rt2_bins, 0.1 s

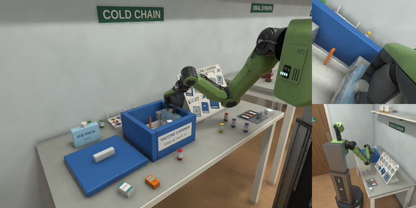R 429 -364 137, -1 -2 -100, 53 -85 2, 11, tips 15 28 124, 15 63 125, 7 45 63, -10 43 55. Base. Camera 589 521 548, -9 -92 -39, -99 11 -4

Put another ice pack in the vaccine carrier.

0 128 128 127 128 128 128 255 127 120 130 127 136 130 128 128 128 128 128 128 128 128 128
